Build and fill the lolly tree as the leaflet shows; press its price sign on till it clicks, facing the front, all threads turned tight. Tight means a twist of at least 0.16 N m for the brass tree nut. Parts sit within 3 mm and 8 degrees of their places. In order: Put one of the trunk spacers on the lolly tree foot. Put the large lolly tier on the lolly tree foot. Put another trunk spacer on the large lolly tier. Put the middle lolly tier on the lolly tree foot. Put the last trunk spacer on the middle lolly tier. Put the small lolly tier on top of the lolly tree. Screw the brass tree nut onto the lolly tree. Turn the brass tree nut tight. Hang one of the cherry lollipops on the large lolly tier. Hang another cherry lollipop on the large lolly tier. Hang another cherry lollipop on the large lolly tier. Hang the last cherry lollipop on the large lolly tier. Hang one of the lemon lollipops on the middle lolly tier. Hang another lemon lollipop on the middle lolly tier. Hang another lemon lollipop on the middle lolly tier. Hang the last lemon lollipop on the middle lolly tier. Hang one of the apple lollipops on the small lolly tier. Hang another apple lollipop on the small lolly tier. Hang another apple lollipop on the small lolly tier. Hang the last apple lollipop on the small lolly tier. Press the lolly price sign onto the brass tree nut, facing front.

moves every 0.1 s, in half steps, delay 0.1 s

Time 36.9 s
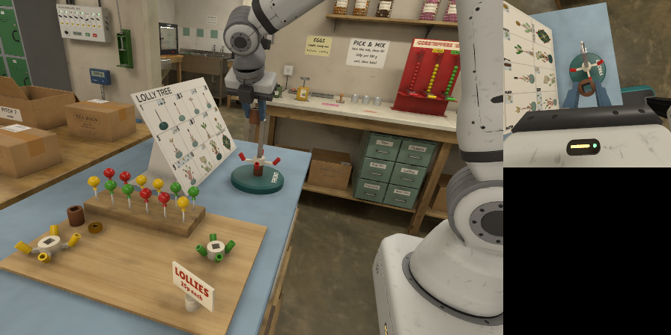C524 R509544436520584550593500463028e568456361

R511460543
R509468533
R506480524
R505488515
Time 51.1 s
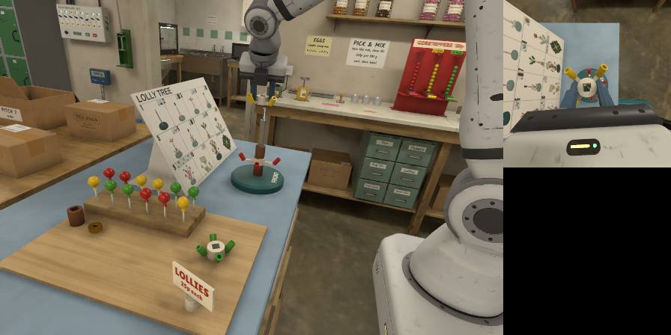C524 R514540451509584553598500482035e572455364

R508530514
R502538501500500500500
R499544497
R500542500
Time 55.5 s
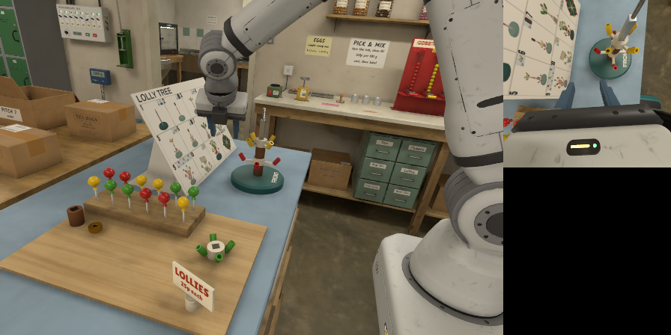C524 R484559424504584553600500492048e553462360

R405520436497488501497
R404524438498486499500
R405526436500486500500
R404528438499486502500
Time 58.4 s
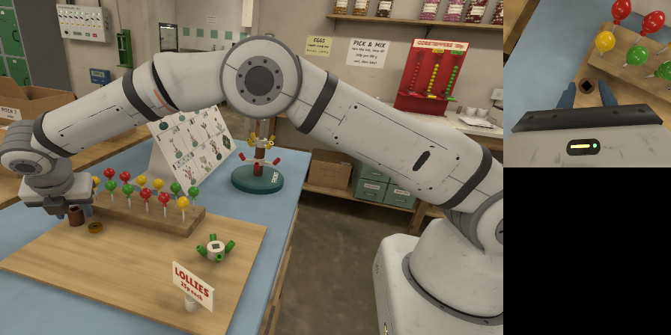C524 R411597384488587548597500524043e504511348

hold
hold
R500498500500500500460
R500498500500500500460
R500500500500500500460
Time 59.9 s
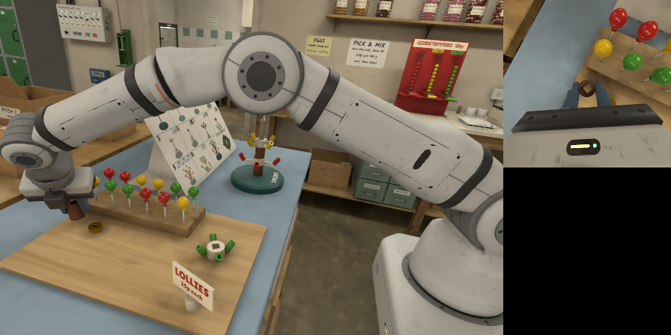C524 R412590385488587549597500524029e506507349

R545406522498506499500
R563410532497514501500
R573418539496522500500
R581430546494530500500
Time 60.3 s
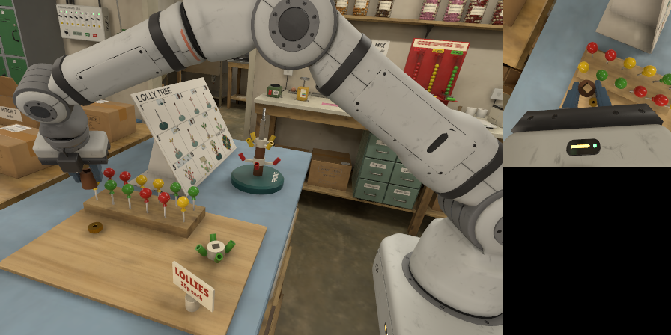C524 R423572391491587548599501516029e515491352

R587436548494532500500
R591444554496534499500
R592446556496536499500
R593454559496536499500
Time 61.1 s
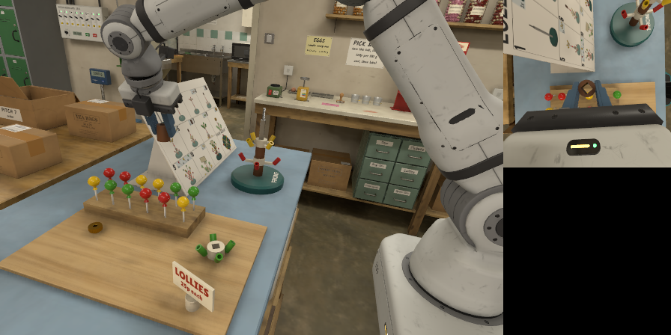C524 R460553413513590542595500469029e536472361

R595468564501534496500
R595470566501534496500
R595470566501534496500
R596470569503536497500
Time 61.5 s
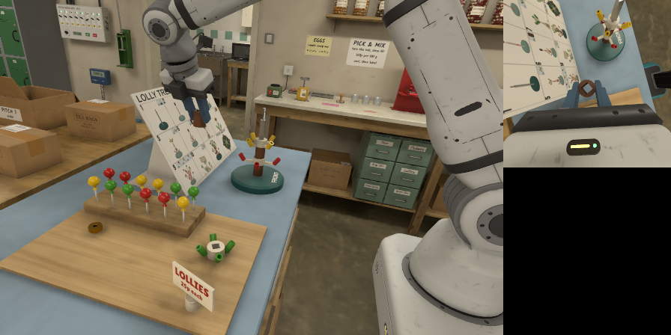C524 R479547426525589538585499448029e545468366

R595472566505534498500
R591470565505532498500
R586472561506526496500
R577474555503518497500
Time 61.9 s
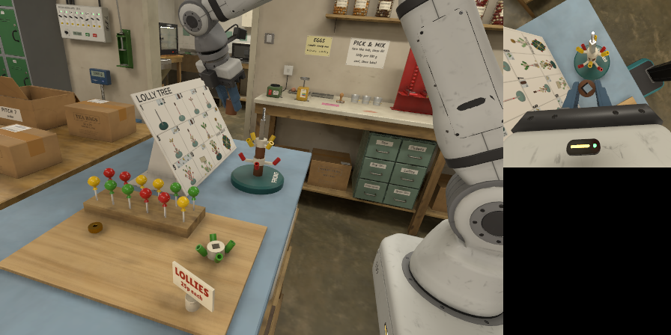C524 R495542437533588535573500432029e550465369

R566478546503510497500
R552480539
R540484530
R526492521
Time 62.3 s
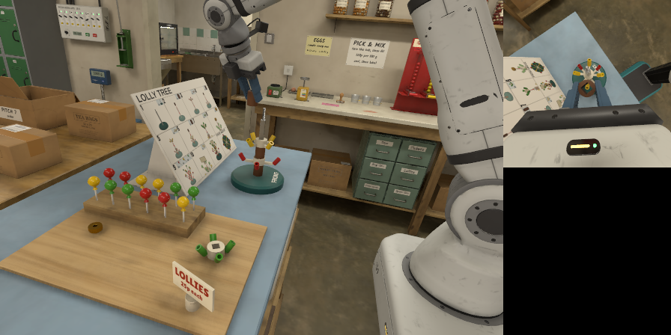C524 R508537447536587534568500427029e557463372

R517496513
R509498505
hold
hold
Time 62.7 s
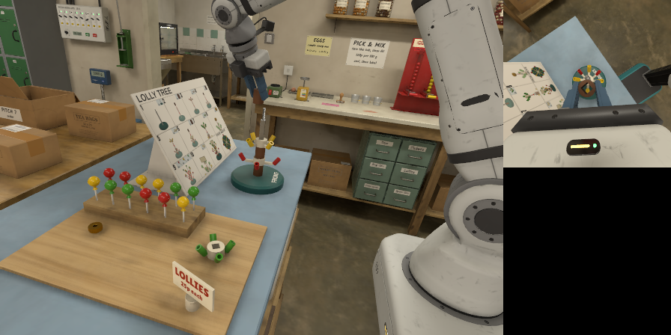C524 R511537449537587534569500427029e559462372

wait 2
R513502511
R526508523
R531516527
R524526522
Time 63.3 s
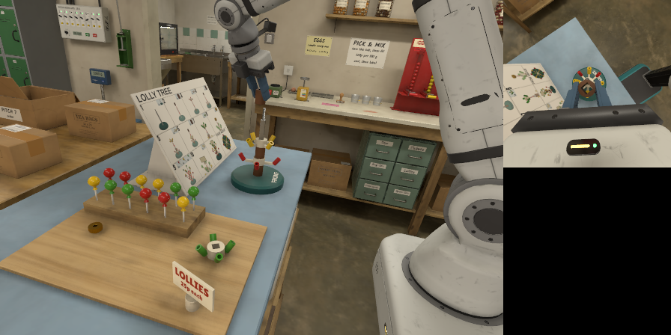C524 R514538452537587534568500427029e560462373

R513538511
R505546504
R500546500
R498542499
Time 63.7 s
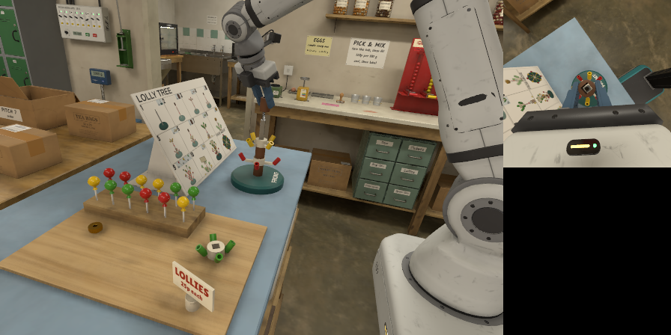C524 R516546454537586534569500427029e559463375

R500530500
R500518500
hold
hold
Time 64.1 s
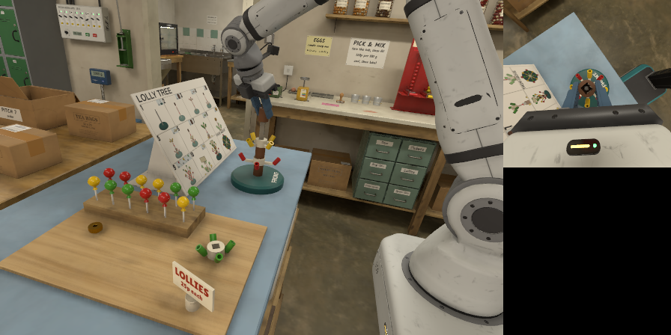C524 R516551454536587535569500427029e558464376

hold
R502508501
R502518501
R500538500
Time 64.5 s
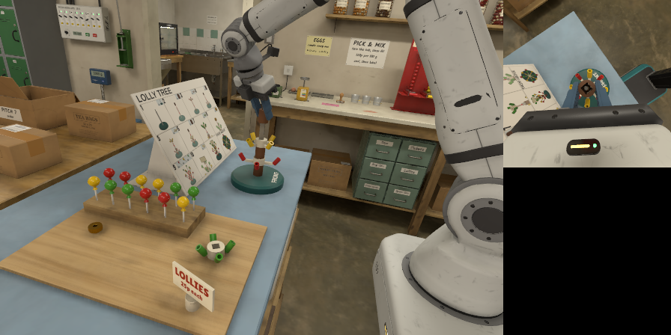C524 R516553454536587534569500427029e557465377

R501552498
R501554498
R500544500
R500530500
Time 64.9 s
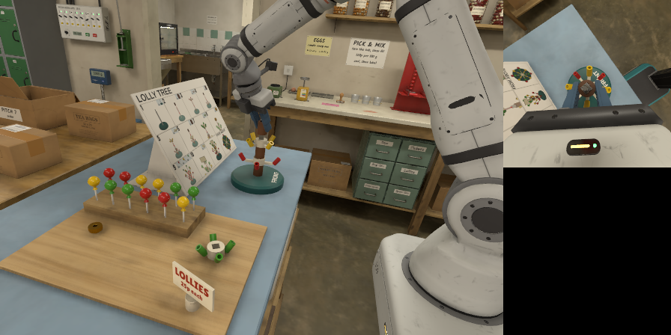C524 R516562454537586534569500427029e554467379

R500518500
hold
hold
R500502500500500500513
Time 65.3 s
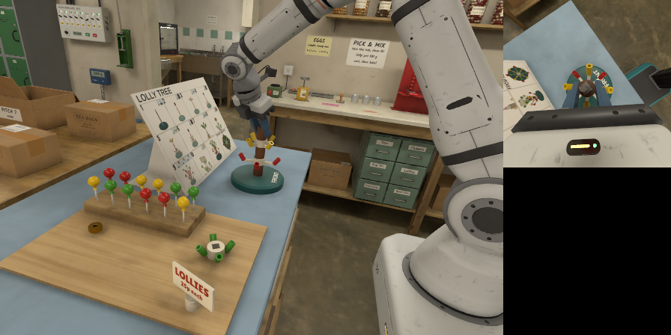C524 R516564454537586534568500427029e554468380

hold
hold
hold
hold
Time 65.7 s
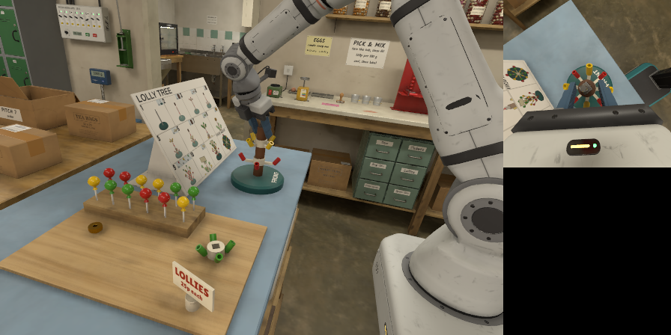C524 R516565454537586534568500427042e554468380

hold
R497492497
R493480491
R483464478
R476452463
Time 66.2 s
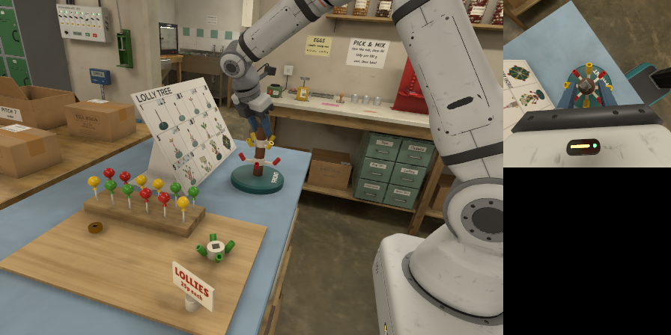C524 R514561452537586535568500427042e554467378

R465456440497498501500
R462468419493496502500
R462490402487494506500
R466510393484492509503
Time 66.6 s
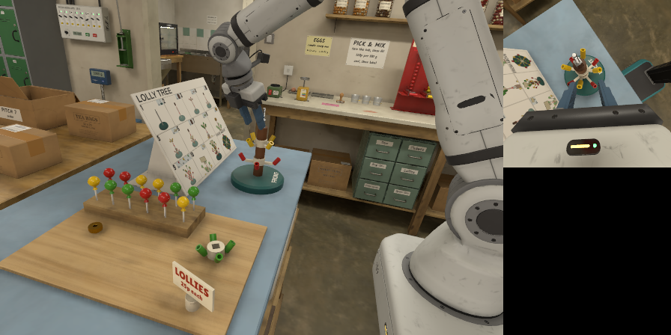C524 R507555437534588532570499429042e555463370

R469528390481488512500
R469538390480486514504
R471546391479486516500
R473548391479488516500
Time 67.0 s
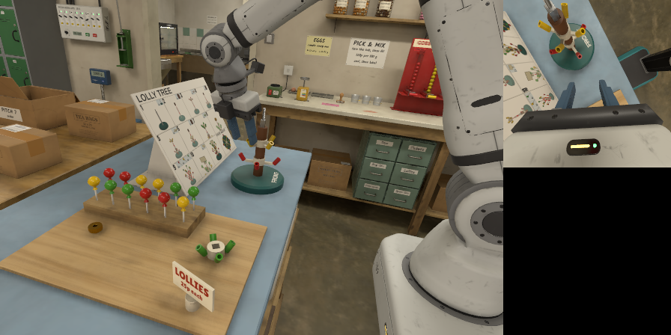C524 R501562415524594523576496436046e557460363

R477550393479488516500
R477552393479486516500
R479554393481486516500
R479554393481486516503
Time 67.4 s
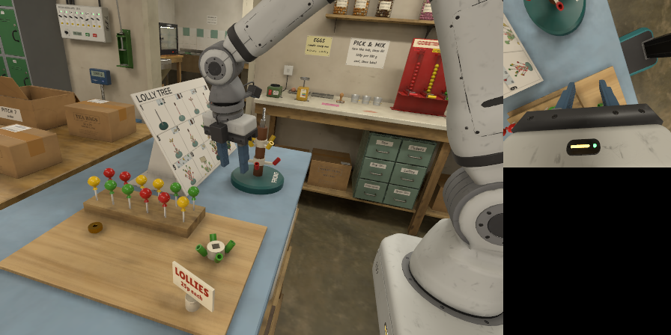C524 R496572394512599512582497444046e557459358

R479550398483488517500
R479546404484488515500
R482540414487490512500
R485534426490494509500
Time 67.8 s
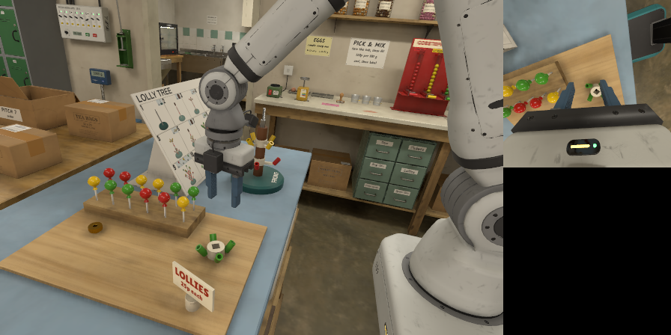C524 R492581375502600502587499451049e556459354

R489528440
R492522454497498503500
R494516470
R498510484
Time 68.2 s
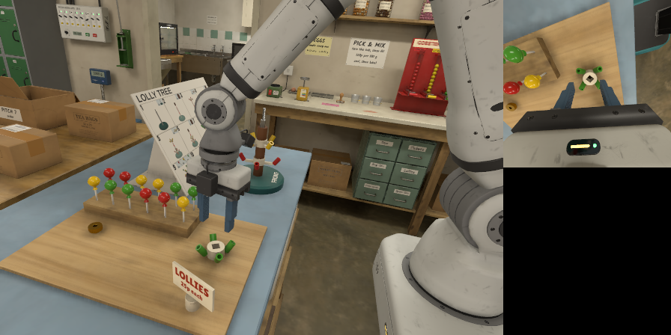C524 R490586365500600500588500452049e553460351

hold
R501502496
hold
R500500500
hold
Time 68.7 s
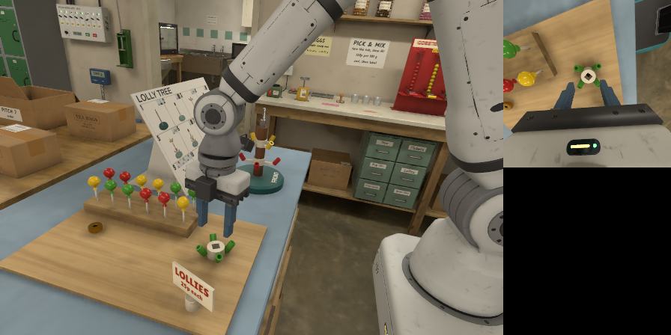C524 R490586364500600500588500452049e552460351

hold
R500508500
R503520499
R505534498
R505542498
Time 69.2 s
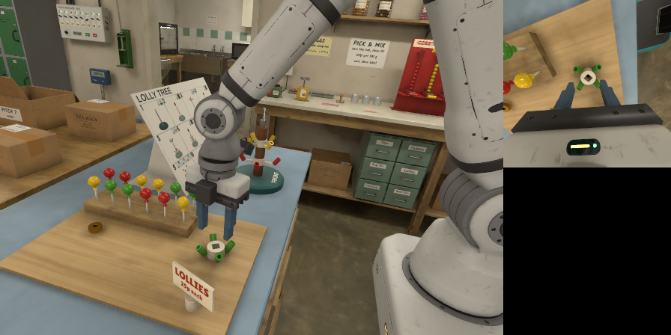C524 R490590364500600500588500452049e550462352

R503544499
R500540500
R500530500
R502520501
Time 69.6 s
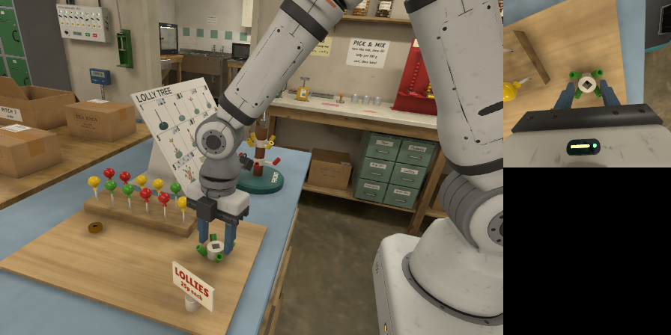C524 R491598364500600500588500452049e545465353

hold
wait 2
R500500500500500500460
R500500500500500500460
R500500500500500500460
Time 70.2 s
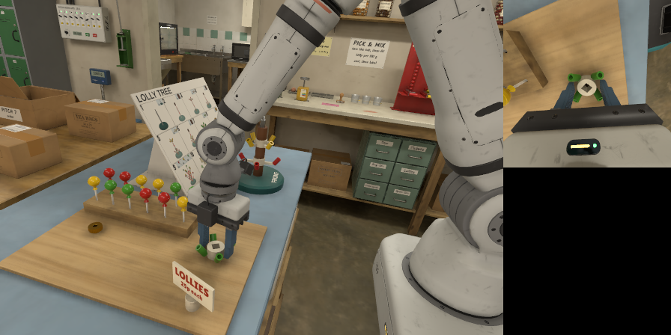C524 R491599364500600500588500452049e544465353

R500498500500500500460
R500498500500500500462
hold
hold
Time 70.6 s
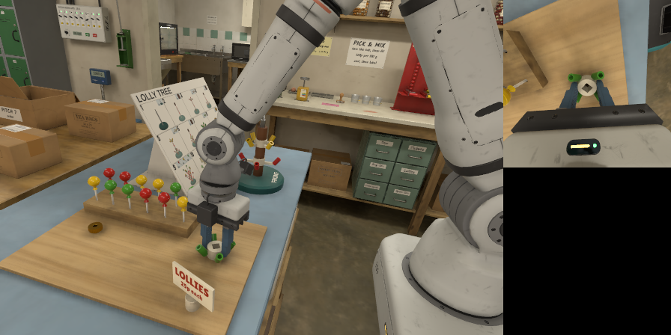C524 R491599364500600500588500452035e544465353

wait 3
R500490500
R500476500
R502452507
R504432517
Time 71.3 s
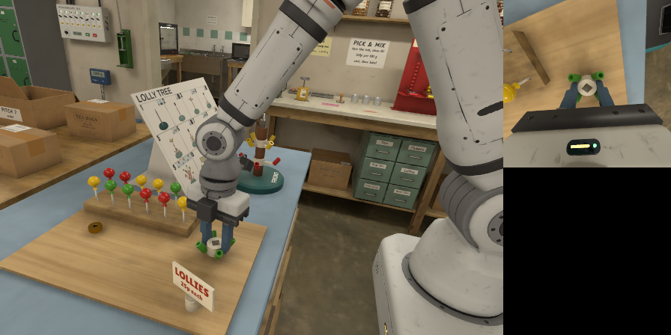C524 R491595365500600500588500452035e547463352

R508416535500502500500
R512412552501506498500
R515416568501510498500
R518424577501514498500
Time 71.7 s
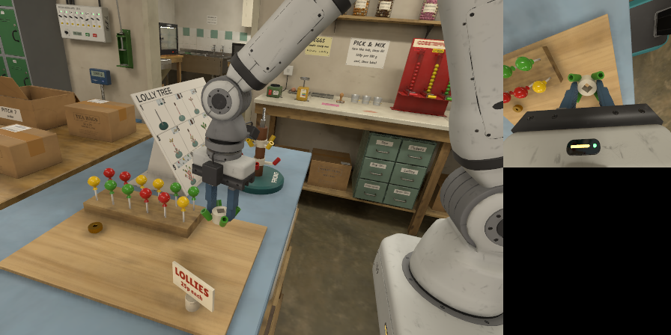C524 R493578374500600500586500449035e559458353

R520430587500516500500
R523436590500518500500
R523440592500518500500
R524444595503518499500
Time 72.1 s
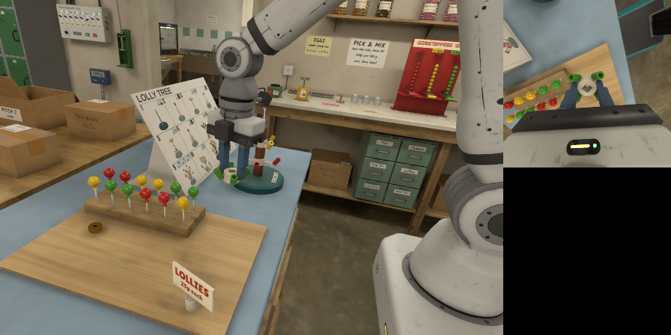C524 R497565391499600499579500439035e567455357

R525448597503518499500
R524452599500518500500
R524454599500518500500
R524456599500518500500
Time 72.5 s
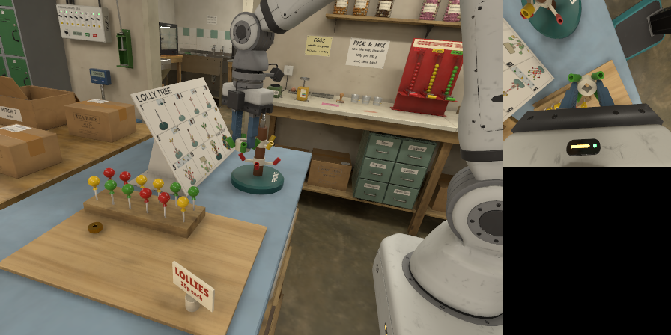C524 R502555411499600499571500430035e569456362

R526456600503518499500
R526456600503518499500
R524458599500518500500
R522460594500516500500
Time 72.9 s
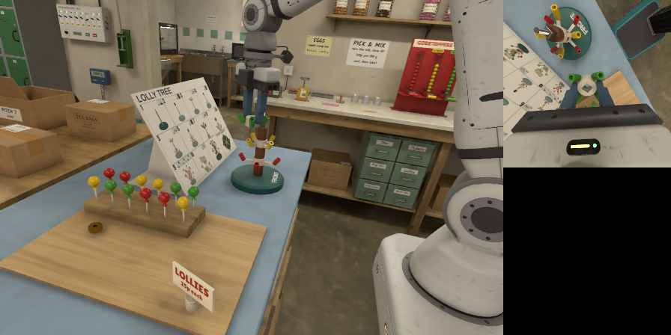C524 R507547428500600500563500423035e570457367

R519464584500514500500
R518468571503510499500
R516474560502506501500
R514482548
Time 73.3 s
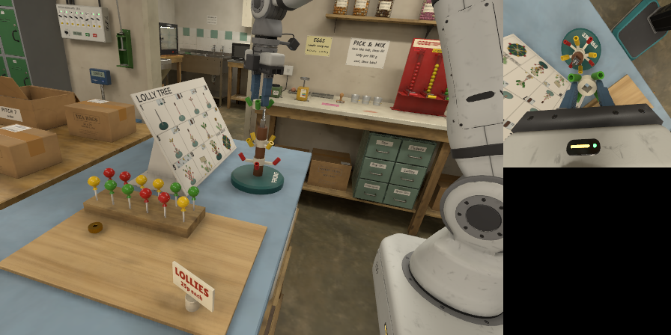C524 R511539446499600500556500417035e568460376

R509490531
R506494519
hold
hold
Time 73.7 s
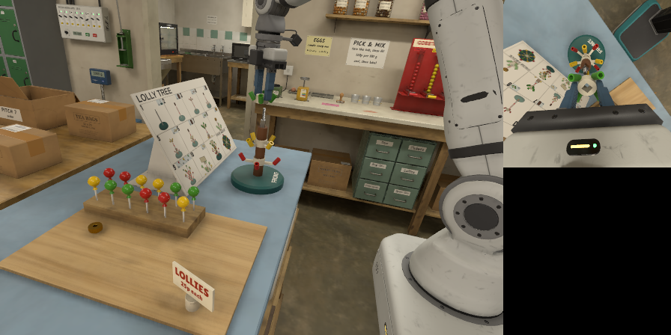C524 R512538450499600500556501417035e568461378

hold
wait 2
R508506507
R515512512
R515522512
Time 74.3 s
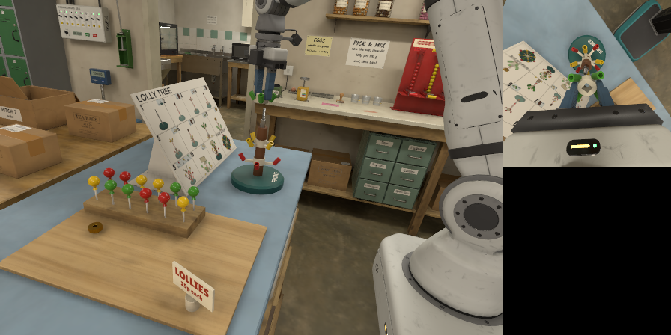C524 R513538451499600500556501417035e568461379

R510530508
R503540503
R501546503
R500544500
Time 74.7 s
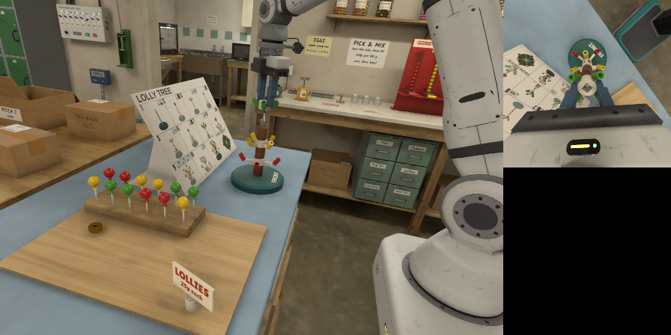C524 R515545453499600500556501417035e568462381

R500536500
R500524500
R500514500
hold
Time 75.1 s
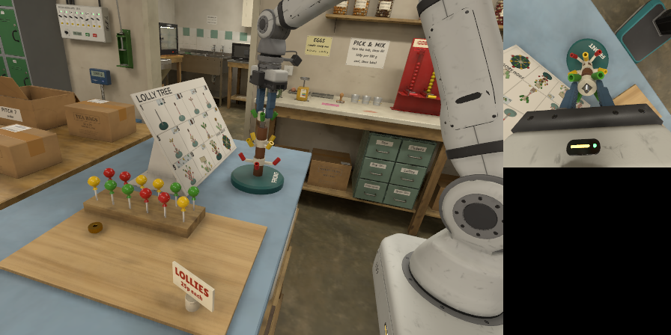C524 R514552453499600500556501417035e567463382

R501502498
hold
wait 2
R500504500
R500508500
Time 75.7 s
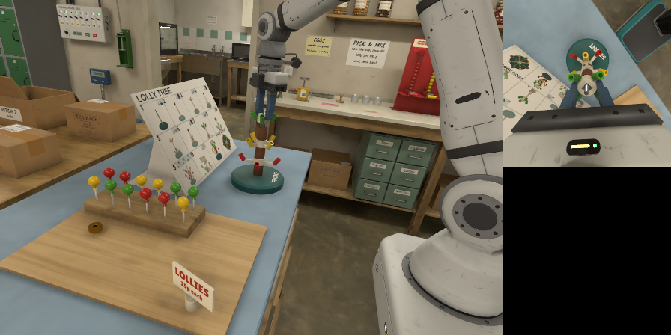C524 R514552453499600500556501417035e567463382

R500514500
R500518500
R500516500
R500510500
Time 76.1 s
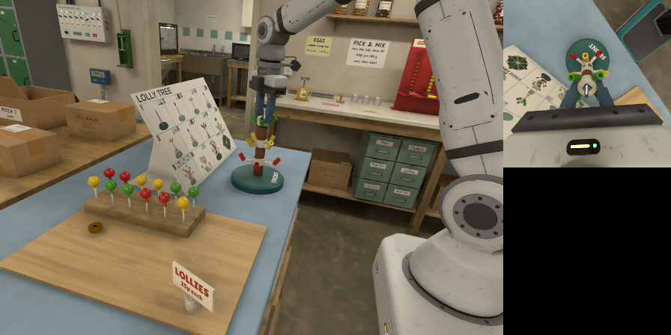C524 R514555453499600500556501417035e566464383

R500504500
hold
hold
R500502500500500500513
hold
